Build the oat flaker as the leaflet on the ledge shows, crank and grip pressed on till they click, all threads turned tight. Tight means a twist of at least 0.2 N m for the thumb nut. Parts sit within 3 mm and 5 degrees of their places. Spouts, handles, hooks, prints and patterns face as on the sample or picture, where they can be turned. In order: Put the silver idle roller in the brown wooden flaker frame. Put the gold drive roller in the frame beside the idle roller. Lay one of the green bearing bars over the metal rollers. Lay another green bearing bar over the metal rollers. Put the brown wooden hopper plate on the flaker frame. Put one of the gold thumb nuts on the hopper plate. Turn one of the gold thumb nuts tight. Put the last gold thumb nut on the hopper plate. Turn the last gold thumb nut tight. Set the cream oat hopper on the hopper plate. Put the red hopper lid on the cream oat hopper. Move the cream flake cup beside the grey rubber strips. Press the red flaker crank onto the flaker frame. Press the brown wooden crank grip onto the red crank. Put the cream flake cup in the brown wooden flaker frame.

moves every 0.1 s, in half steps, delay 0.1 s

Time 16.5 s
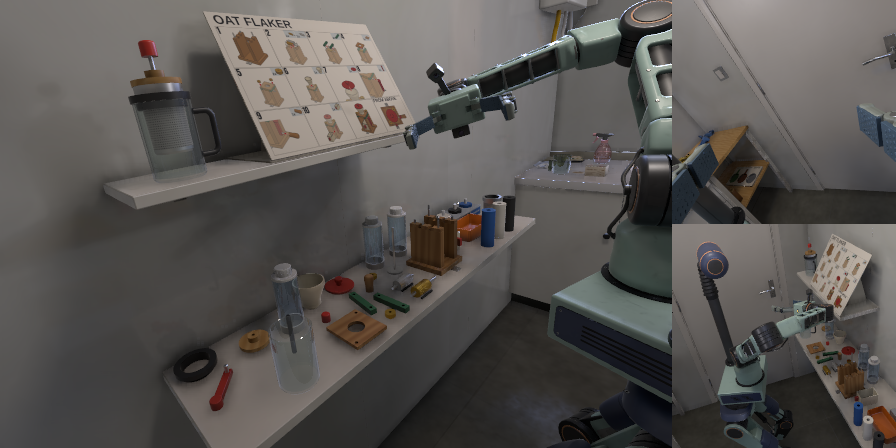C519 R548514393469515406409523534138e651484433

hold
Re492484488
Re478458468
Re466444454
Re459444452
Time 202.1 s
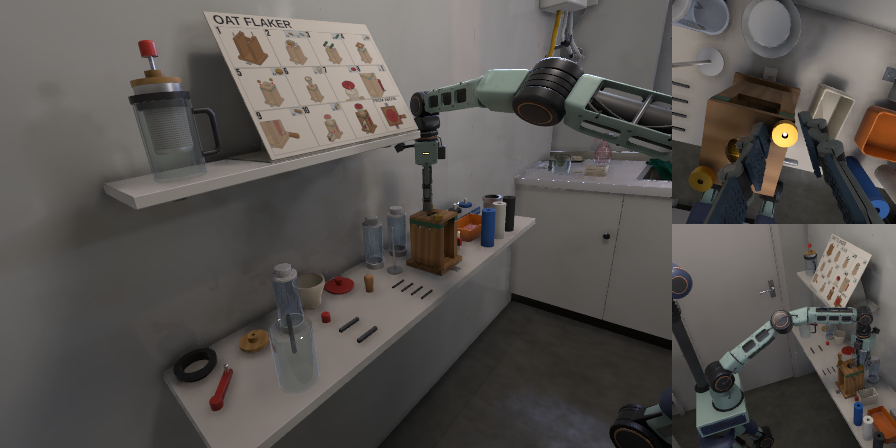C519 R562574498499600501521500598034e597505417

R500500500499402502500
R500500500499410502500
R500500500502444501483
R500500500500480500500
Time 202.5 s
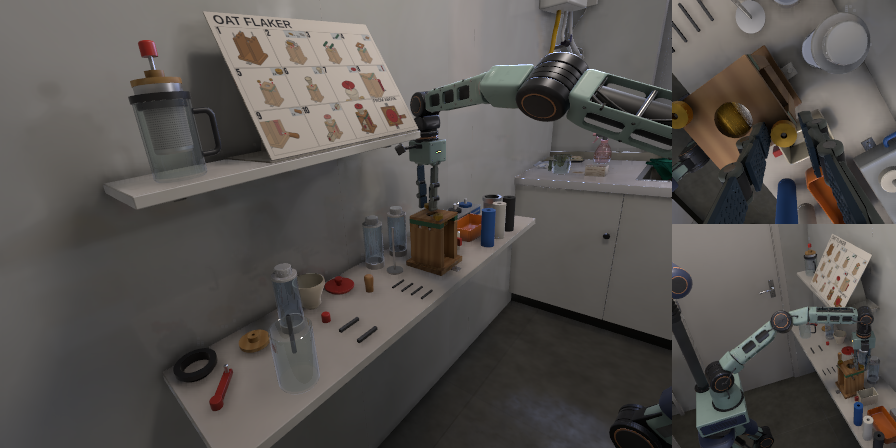C519 R563574498499600500454500589034e600503419

hold
hold
hold
hold
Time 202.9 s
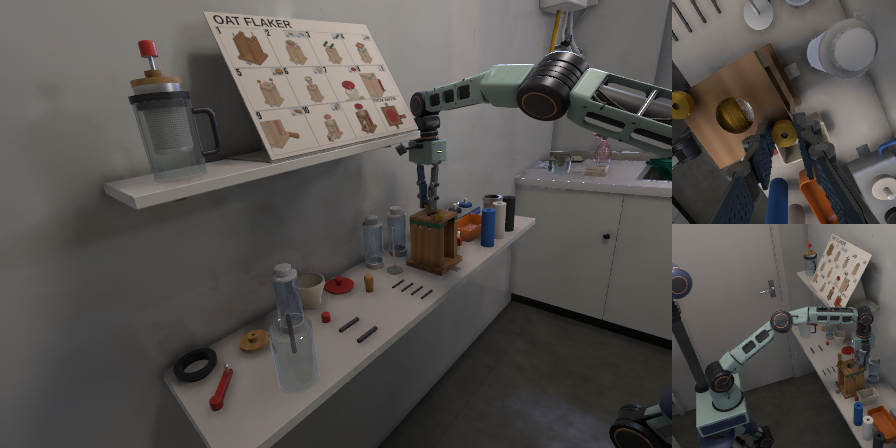C519 R563574498499600499451500587024e600503419

R499500502502524501500
R499500502500562500500e490508492
R499500502501590498504
R499500502501598498500
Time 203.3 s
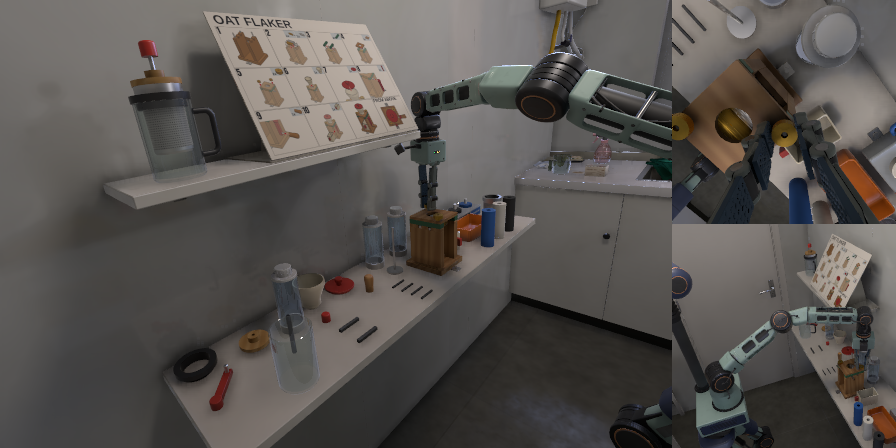C519 R563574498499600500479500598025e599504418

R499500502501600498500
R500500500499598497504
R502500501499598497504
R501500498501598498500
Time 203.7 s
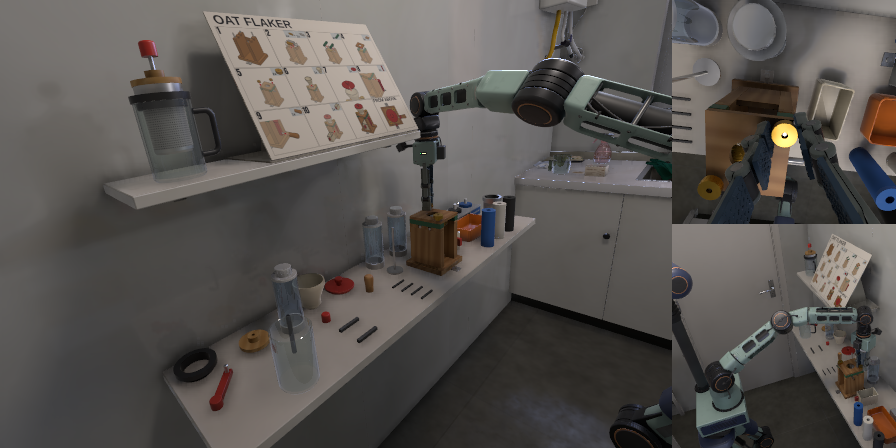C519 R563574498500600500550500586025e597506417

R500500500501576498500
R498500499500538500500
R499500497500510500504
R499500497500502500500
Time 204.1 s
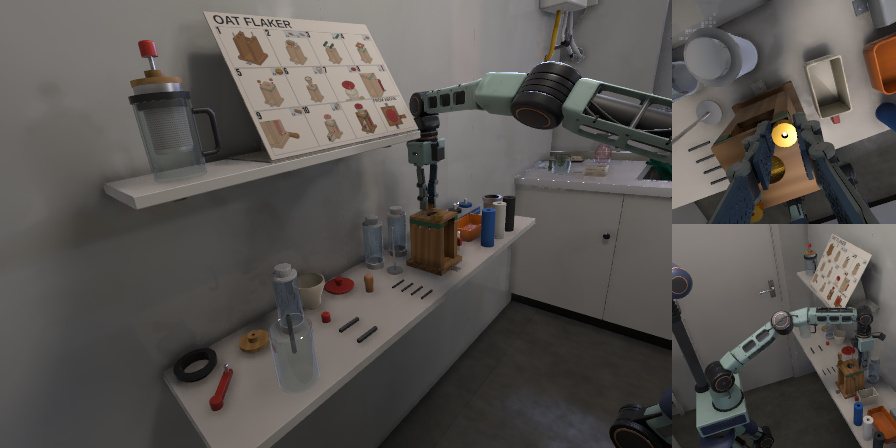C519 R563574499500600501582499557023e596507417

hold
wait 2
R499500497498500499515
hold
hold
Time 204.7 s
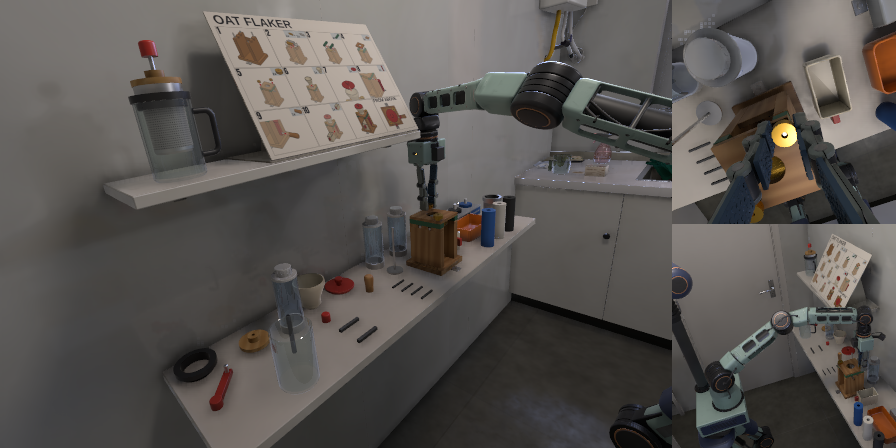C519 R563574498500600501583499556025e596507417

hold
hold
hold
R500482500e502500501
R501462498501500503500e503490497
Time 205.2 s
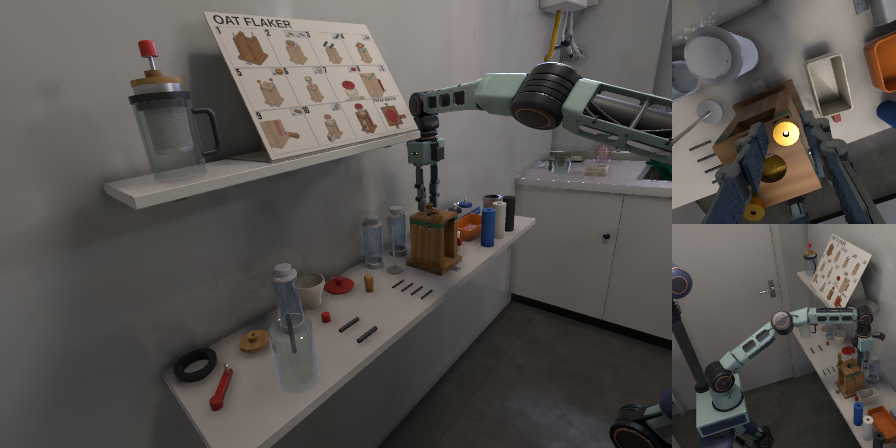C519 R563574498501600500583499556038e596507417

R504452480499492508500
R505454455498480516500
R505462427499470525500
R506474408499464530510
